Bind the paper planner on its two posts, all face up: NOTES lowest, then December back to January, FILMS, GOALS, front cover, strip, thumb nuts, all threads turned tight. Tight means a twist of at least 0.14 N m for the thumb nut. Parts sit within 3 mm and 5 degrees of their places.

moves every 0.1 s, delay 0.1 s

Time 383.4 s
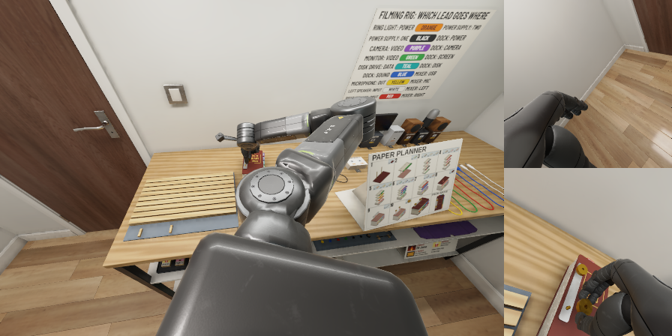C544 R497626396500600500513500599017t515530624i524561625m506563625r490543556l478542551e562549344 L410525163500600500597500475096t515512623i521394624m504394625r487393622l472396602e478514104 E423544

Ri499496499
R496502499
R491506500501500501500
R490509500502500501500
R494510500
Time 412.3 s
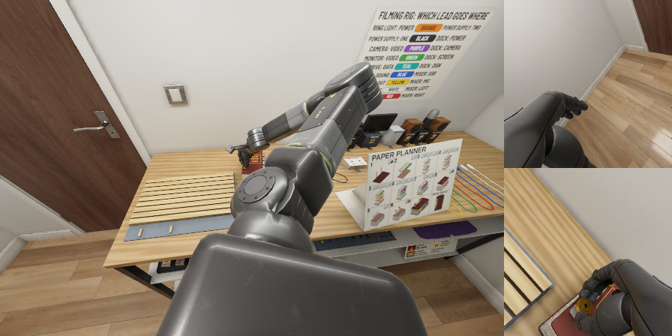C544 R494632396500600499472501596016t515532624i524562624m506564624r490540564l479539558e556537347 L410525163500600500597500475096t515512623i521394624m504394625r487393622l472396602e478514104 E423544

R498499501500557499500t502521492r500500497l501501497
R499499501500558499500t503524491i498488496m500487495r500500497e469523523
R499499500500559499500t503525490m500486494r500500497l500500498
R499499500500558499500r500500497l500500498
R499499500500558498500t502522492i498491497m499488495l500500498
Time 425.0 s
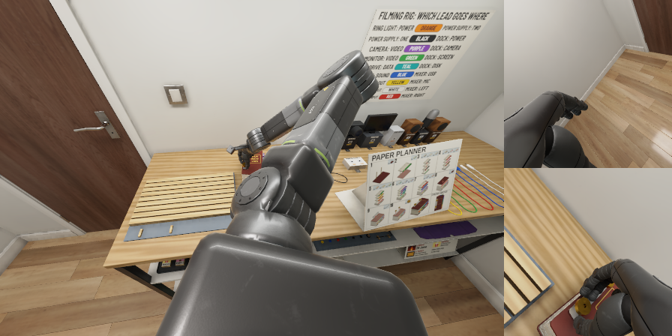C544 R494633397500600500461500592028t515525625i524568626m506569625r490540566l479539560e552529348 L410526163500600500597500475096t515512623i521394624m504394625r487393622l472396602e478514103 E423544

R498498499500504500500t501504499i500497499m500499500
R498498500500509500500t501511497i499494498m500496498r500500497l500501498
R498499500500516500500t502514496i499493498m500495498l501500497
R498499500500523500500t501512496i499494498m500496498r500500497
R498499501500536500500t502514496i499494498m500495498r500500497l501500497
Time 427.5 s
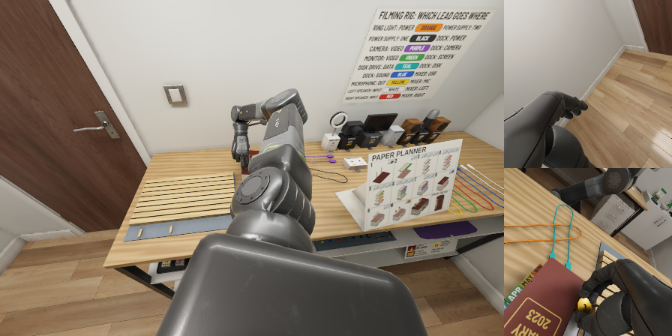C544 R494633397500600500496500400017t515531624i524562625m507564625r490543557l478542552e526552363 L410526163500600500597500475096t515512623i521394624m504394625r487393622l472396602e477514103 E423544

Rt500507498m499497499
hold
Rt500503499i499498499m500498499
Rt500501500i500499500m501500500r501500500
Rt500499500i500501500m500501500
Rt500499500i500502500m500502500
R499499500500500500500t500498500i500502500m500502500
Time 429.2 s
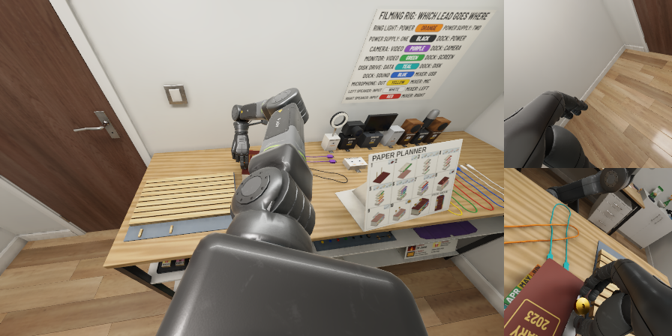C544 R494630397500600500496500400029t515525624i523569626m506569625r490540564l478540558e527552363 L410526163500600500597500475096t515512623i521394624m504394625r487393622l472396602e478514103 E423544

R499482499500477500500
R498487499500463500500r500500501
R498494500500455500500
R498499499500451500500
R498500499500451499500
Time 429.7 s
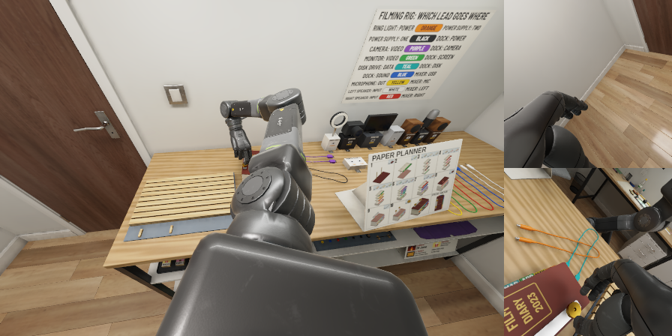C544 R494625397499600500555500417029t515525624i523569626m506569625r490540566l478539559e525552364 L410526163500600500597500475096t515512623i521394624m504394625r487393622l472396602e478514103 E423544

R499500499501451499500
R499500499501451500500
R499500499500451500500
R498499499500451500500
R498500499500450500500
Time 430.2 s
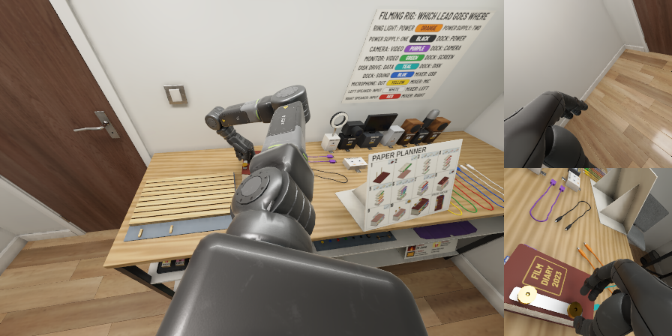C544 R494626397499600500599501489029t515525624i523569626m506569625r490540566l478539559e529549363 L410526163500600500597500475096t515512623i521394624m504394625r487393622l472396602e478514103 E423544

R499500499500450500500e520486493
R499500499500451499500
R499500499501451500500
R500500499500451500500
R500500499500450500500e528475483
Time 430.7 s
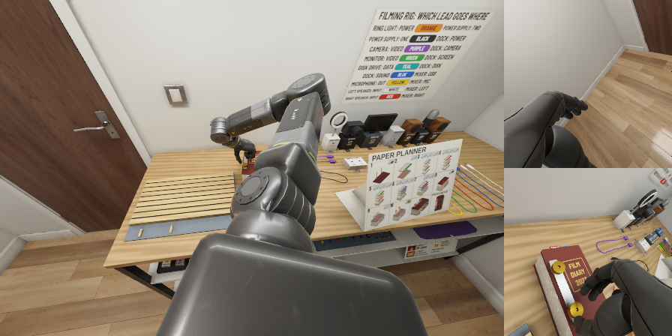C544 R494627397500600500571500570029t515525624i523569626m506569625r490540566l478539559e540539358 L410526163500600500597500475096t515512623i521394624m504394625r487393622l472396602e478514103 E423544

R499500499500450500500
R499500499500450501500
R500499500500452500500
R500499500500453500500e518480482
R499500500500459501500
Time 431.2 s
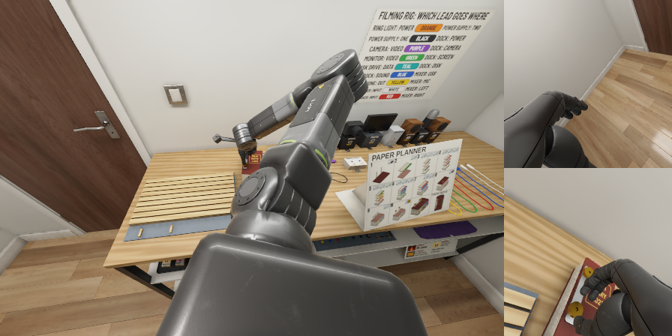C544 R493627396501600500493500600029t515525624i523569626m506569625r490540566l479539559e550527349 L410526163500600500597500475096t515512623i521394624m504394625r487393622l472396602e478514104 E423544

R500500500500469501500
R500499501500482501500
hold
hold
R499499500
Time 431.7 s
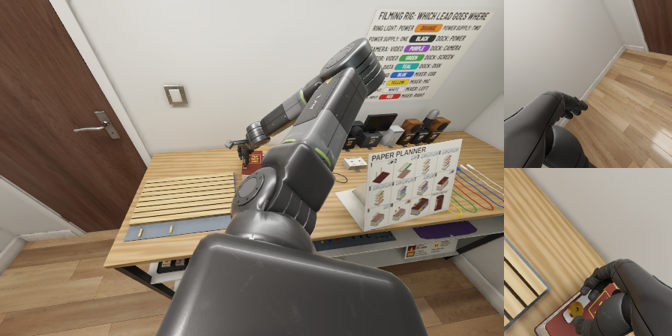C544 R494627396500600500463500593029t515525624i523569626m506569625r490540566l478539559e552524346 L410526163500600500597500475096t515512623i521394624m504394625r487393622l472396602e478514103 E423544

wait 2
L498500498
L497501496502499500500
L495503493504498500500
L492506490506496499500
L490508487507495499500e499518492
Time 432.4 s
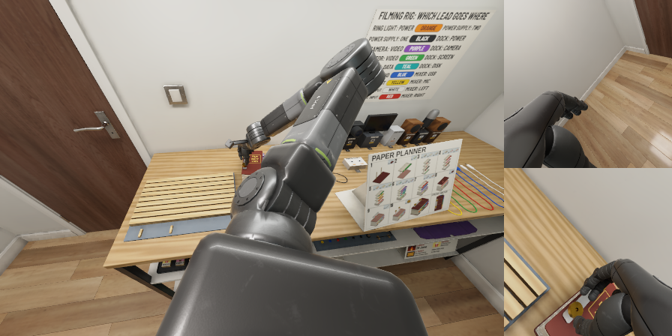C544 R494627396500600500463500593029t515525624i523569626m506569625r490540566l478539559e552524346 L409527161500600503597501477096t515512623i521394624m504394625r487393622l472396602e477516102 E423544

L488511485509495499500e498522491
L486513485510495499500e495527490
L484517487511495498500e490531490
L481521489512495497500
L478523494512496496500
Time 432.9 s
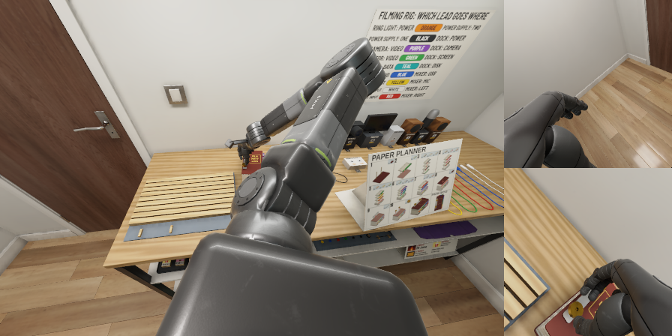C544 R494627397500600500463500593029t515525624i523569626m506569625r490540566l478539559e552524346 L402534155502597523599501487096t515512623i521394624m504394625r487393622l472396602e472532097 E423544

L475525500512497495500e477534495
L473526507511498495500e471535498
R499500500 L472527516510499495500e465533501
L471527524508501495500e462530506
Re502500499 L471524532506502495500e459523511
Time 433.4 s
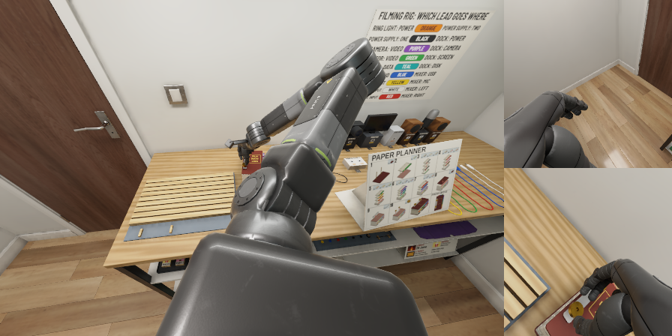C544 R494627397500600500463500593029t515525624i523569626m506569625r490540566l479539559e552524346 L389548161510591541599494489096t515512623i521394624m504394625r487393622l472396602e457549097 E423544

L472522540503503496500e455517514
L475517547501504497500e454510519
L478516551498505497500e455503522
L481513553496506499500e456497525
L484509553494505501500e459491527
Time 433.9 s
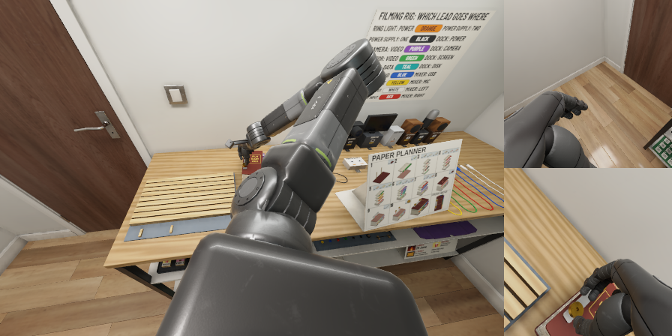C544 R494627397500600500463500593029t515525624i523569626m506569625r490540566l478539559e553524346 L378557185519590540597488481096t515512623i521394624m504394625r487393622l472396602e434553108 E423544

L488507552492505502500e461484530
Re500500501 L490504550490504503500e465478531
L492505545489504504500e470475532
L494504540489503506500e476473530
L495501534489502507500e481472528
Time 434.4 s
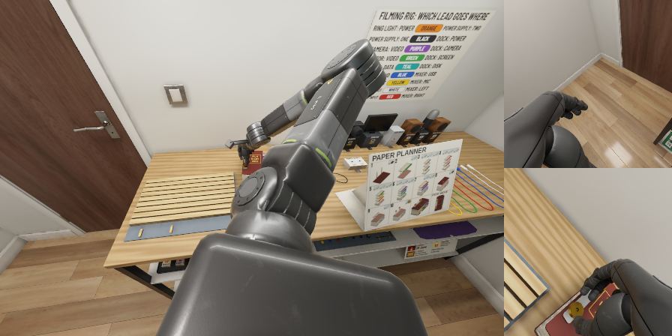C544 R494627396500600500463500593029t515525624i523569626m506569625r490540566l478539559e553524346 L374560209516596522596490476096t515512623i521394624m504394625r487393622l472396602e417543124 E423544

L495500528489501507500e485472527
L496499523490501507500e489474524
L496499518491501507500e492478521
L496499513492500506500e495479518
L496499509493499505500e497483514
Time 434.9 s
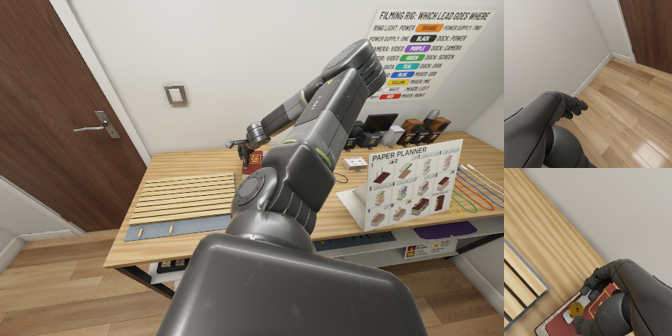C544 R494627396500600500463500593029t515525624i523569626m506569625r490540566l478539559e553524345 L372560220504600505597497475096t515512623i521394624m504394625r487393622l472396602e412530135 E423544

L497498506495500504500e498488510
L498499503497500503500e499493506
hold
hold
hold
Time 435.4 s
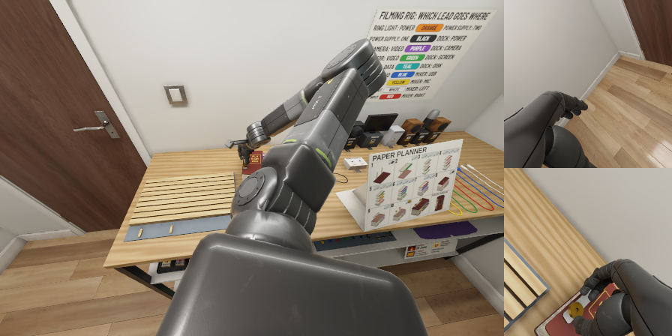C544 R494627396500600500463500593029t515525624i523569626m506569625r490540566l478539559e553524345 L372560221500600500597500476096t515512623i521394624m504394625r487393622l472396602e411527138 E423544

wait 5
R498499499
R497499499500499500500 B500500499
R495499499 B500500497
R495499499 B500500496
R494499499500499500500 B500500495
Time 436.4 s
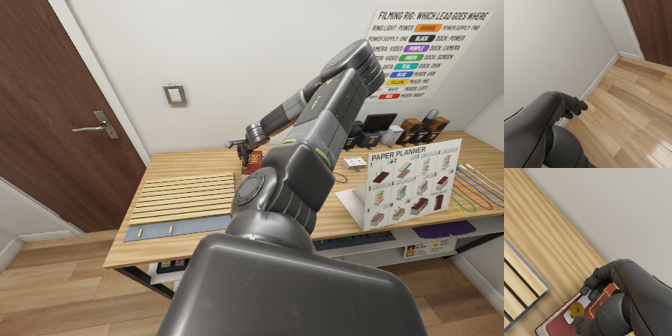C544 R493627396500600500462500593029t515525624i523569626m506569625r490540566l478539559e552524346 L372560221500600500597500476096t515512623i521394624m504394625r487393622l472396602e411527138 E423544

R492499499 B500500494
R491499499501498500500 B500500493
R489499499 B500500492
R489499499500498500500 B500500491
R488499499500498500500 B500500490
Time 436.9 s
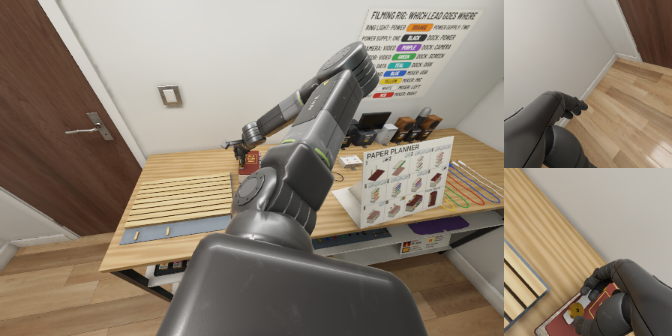C544 R488627396499600500460500592029t515525624i523569626m506569625r490540566l478539559e550526348 L372560221500600500597500476096t515512623i521394624m504394625r487393622l472396602e411527138 E423544

R486498498500498500500 B500500489
R485498498500497500500 B500500488
R484499498500497499500 B500500487
R483499498500497500500 B500500486
R482499497500497500500 B500501486
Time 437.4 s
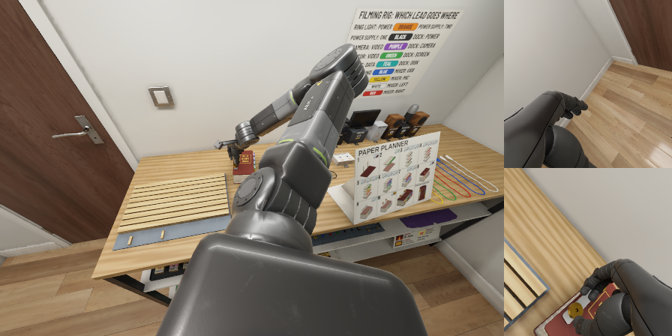C544 R481627396500600500456500590029t515525624i523569626m506569625r490540566l479539559e547527351 L372560221500600500597500476096t515512623i521394624m504394625r487393622l472396602e411527138 E423544

R482499497500497500500 B500501485
R480499496500497500500 B500500484
R479499496500497500500 B500500483
R478499496500496500500 B500500482
R478499496500496500500 L499499499 B500500481
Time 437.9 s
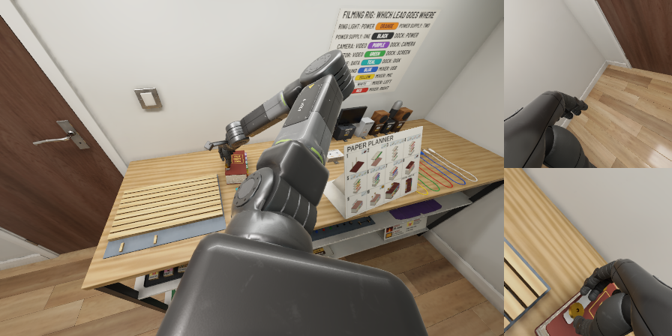C544 R471627394500600499451500587029t515525624i523569626m506569625r490540566l479539559e543530354 L372560221500600500597500476096t515512623i521394624m504394625r487393622l472396602e411527138 E423544

R477499495501496500500 B500500480
R476499494501496500500 B500500480
R475498493500496500500 B500500480
R475498494500496500500 B500500479
R475499493500495500500 B500501478
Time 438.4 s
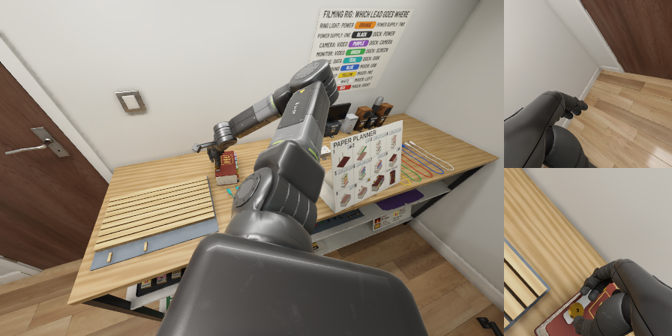C544 R459627392500600500444500583029t515525624i523569626m506569625r490540566l478539559e538536358 L372559221500600500597500476096t515512623i521394624m504394625r487393622l472396602e412527138 E423544

R474499492500495500500 B500501477
R473499492500495500500 B500500477
R473499491500495500500 B500500477
R473500490500495500500 B500500476
R472499490500495501500 B500500475
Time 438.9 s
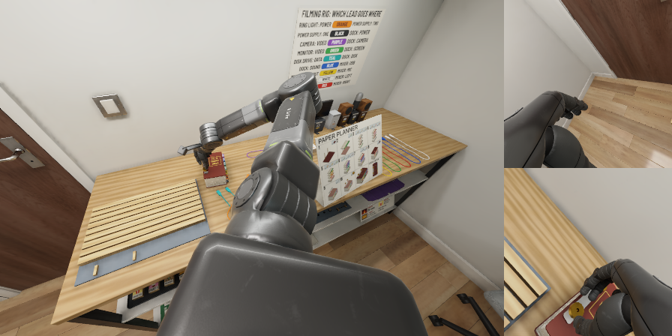C544 R446627388500600500437501578029t515525624i523569626m506569625r490540566l478539559e531543361 L372559221500600500597500476096t515512623i521394624m504394625r487393622l472396602e412527138 E423544

R472498489501495501500 B500500475
R472499488501495500500 B500500475
R472498487500495500500 B500500475
R471498487500495500500 B500501474
R472499487500495500500 L500500499 B500501474
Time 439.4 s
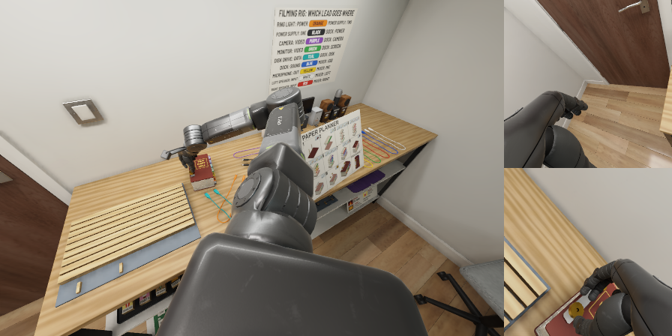C544 R431627383500600500431500572029t515525624i523569626m506569625r490540566l478539559e523553364 L372559221500600500597500476096t515512623i521394624m504394625r487393622l472396602e412527138 E423544

R472499486500495500500 B500500474
R472499485500494500500 B500500474
R472499485500494501500 B500500473
R474499484500495500500 B500500474
R474498484501495500500 B500500474
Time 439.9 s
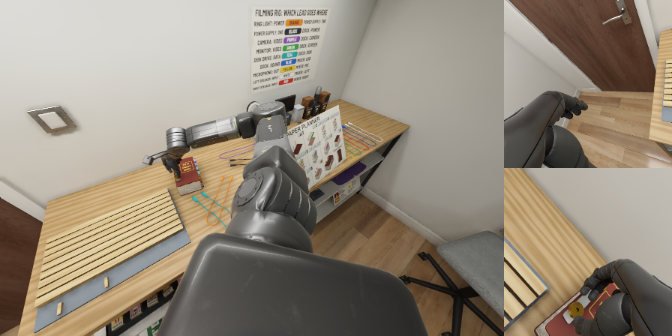C544 R417627376500600499424501565029t515525624i523569626m506569625r490540566l478539559e513563365 L372560221500600500597500476096t515512623i521394624m504394625r487393622l472396602e412527138 E423544

R473498483501495500500 B500501474
R474498482500494501500 B500501473
R474498482500494501500 B500500474
R476499482500495500500 B500500474
R476499482500495500500 B500500475
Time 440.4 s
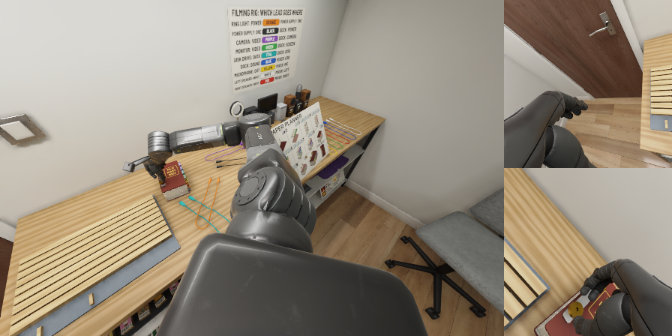C544 R403627369500600500418500557029t515525624i523569626m506569625r490540566l479539559e502571364 L372560221500600500597500476096t515512623i521394624m504394625r487393622l472396602e412527139 E423544

R477499482500495500500 B500500475
R477498481500495500500 B500500475
R478499481500495500500 B500500475
R478498480501495501500 B500501476
R479499481501495501500 B500501477
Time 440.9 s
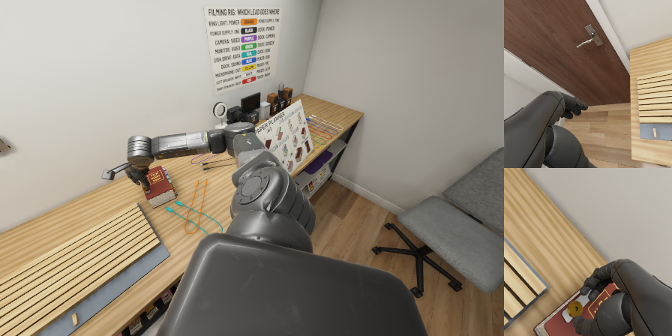C544 R391627360500600500413500550029t515525624i523569626m506569625r490540566l478539559e491576360 L372560221500600500597500476096t515512623i521394624m504394625r487393622l472396602e412527138 E423544

R479498480500495500500 B500500477
R481498481500496500500 B500500477
R482499481500496500500 B500500477
R483499481500496501500 B500500478
R483498481500495501500 B500500479
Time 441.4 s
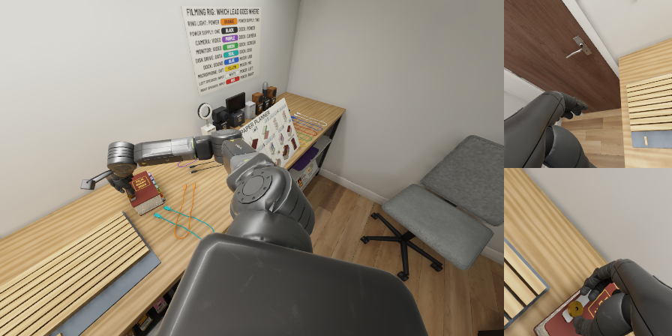C544 R381627350500600500410500543029t515525624i523569626m506569625r490540566l478539559e481579357 L372560221500600500597500476096t515512623i521394624m504394625r487393622l472396602e412527139 E423544

R484498482500495500500 B500500480
R485498482500496500500 B500500480
R485499483500496500500 B500500481
R487499484500497500500 B500501482
R487498484500497500500 B500501483
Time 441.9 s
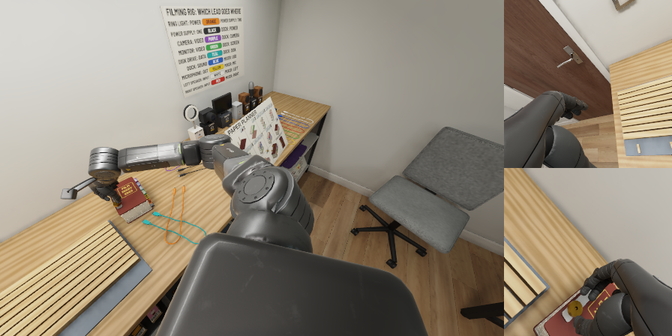C544 R373627342500600499407501536029t515525624i523569626m506569625r490540566l478539559e473580352 L372560221500600500597500476096t515512623i521394624m504394625r487393622l472396602e412527138 E423544

R488498483501497501500 B500500483
R489499484501496501500 B500500484
R490499486500497500500 B500500485
R490498487500497500500 B500500486
R491498486500497500500 B500500487
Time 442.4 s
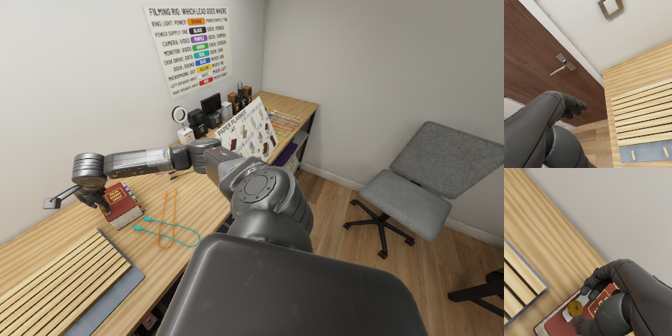C544 R366627335500600500405500531029t515525624i523569626m506569625r490540566l478539559e466581349 L372560221500600500597500476096t515512623i521394624m504394625r487393622l472396602e412527139 E423544

R492499487 B500500487
R493499489500498500500 B500500488
R494499490500498501500 B500500489
R495499491500498501500 B500500491
R495498491500498500500 B500500492
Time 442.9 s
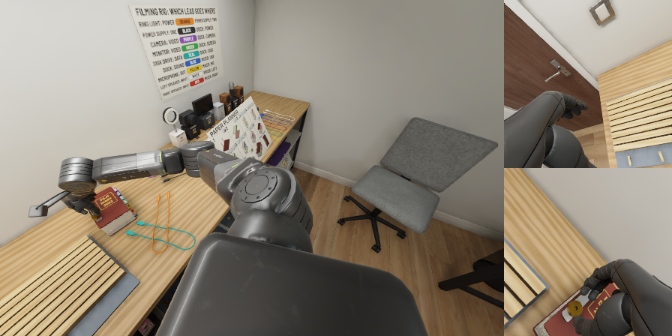C544 R363627330500600500404500527029t515525624i523569626m506569625r490540566l478539559e462582346 L372560221500600500597500476096t515512623i521394624m504394625r487393622l472396602e412527139 E423544

R495498492 B500500493
R496498493500499500500 B500500493
R498499495500499500500 B500500494
R498499495 B500500496
R499499496500499500500 B500500497
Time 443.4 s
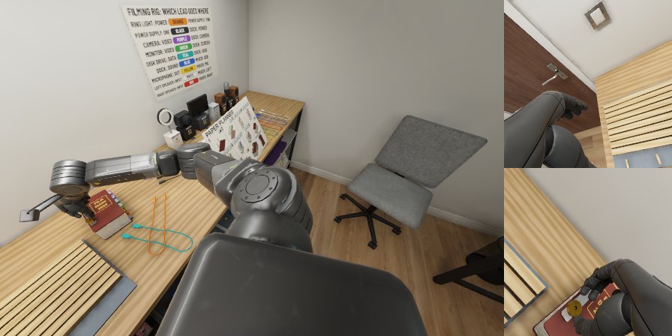C544 R360627327500600500403500525029t515525624i523569626m506569625r490540566l478539559e460581344 L372560221500600500597500476096t515512623i521394624m504394625r487393622l472396602e412527139 E423544

hold
R500499499
hold
hold
hold
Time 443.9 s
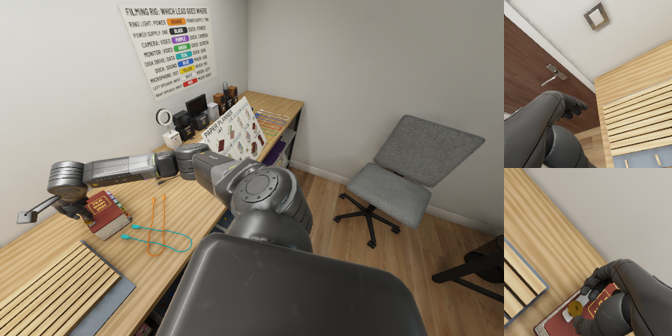C544 R360627326500600500403500524029t515525624i523569626m506569625r490540566l478539559e459581343 L372560221500600500597500476096t515512623i521394624m504394625r487393622l472396602e412527139 E423544

hold
L501501500e498505501
R501498500 L501503500e495514502
Re499504501 L501507499e493521502
Re498506502 L501509499e493524502
R501497499e498508503 L501512499e493525503
Re497510503 L501515500e493528504
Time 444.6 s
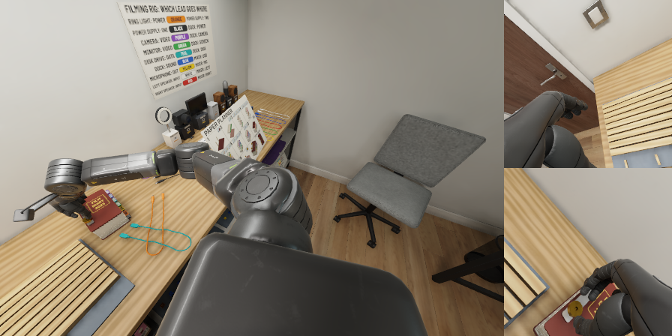C544 R360624326500600500403500524029t515525624i523569626m506569625r490540566l478539559e460581344 L372560221500600500597500476096t515512623i521394624m504394625r487393622l472396602e410533139 E423544

Re497511503 L501516500e493529504
Re496512504 L501519500e492532504
Re496514504 L501520500e492533504
R501498500e495514504 L500521500e492534504
Re495514504 L501522499e492533503
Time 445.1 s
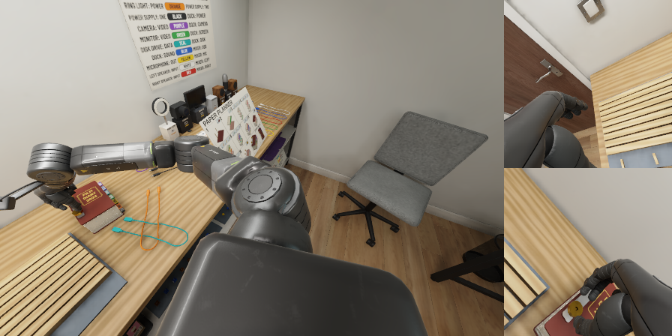C545 R363614325500600500403500524029t515525624i523569626m506569625r490540566l479539559e461577346 L375560221500600500597500476096t515512623i521394624m504394625r487393622l472396602e409539140 E423544

Re495514504 L501523499e492533503
Re494514504 L501522499e492533504
Re494514504 L501521500e491533505
Re494515504 L501520500e491532505
R501499500e493515504 L501520500e491531505
